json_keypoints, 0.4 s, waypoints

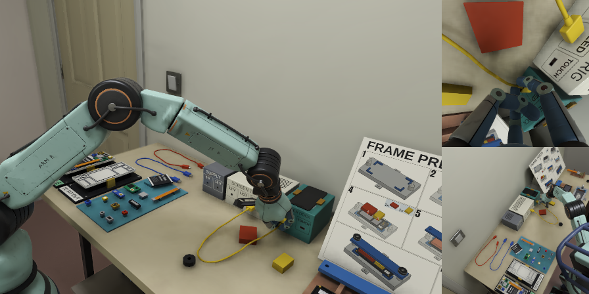R 547 -369 47, 47 3 -88, 88 6 47, 17, tips 0 27 100, 9 6 148, -11 6 148. Base. Camera -99 -731 565, 68 64 -37, 70 -71 6
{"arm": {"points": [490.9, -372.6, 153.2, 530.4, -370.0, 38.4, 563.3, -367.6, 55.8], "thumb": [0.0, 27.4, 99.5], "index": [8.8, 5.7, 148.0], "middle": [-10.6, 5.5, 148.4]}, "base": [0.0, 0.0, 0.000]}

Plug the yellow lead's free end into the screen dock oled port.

{"arm": {"points": [491.4, -372.1, 154.1, 538.5, -368.9, 43.3, 556.7, -367.6, 53.0], "thumb": [0.0, 28.3, 101.7], "index": [0.8, 0.3, 142.0], "middle": [5.8, 1.5, 139.4]}, "base": [-0.1, 0.0, 0.000]}
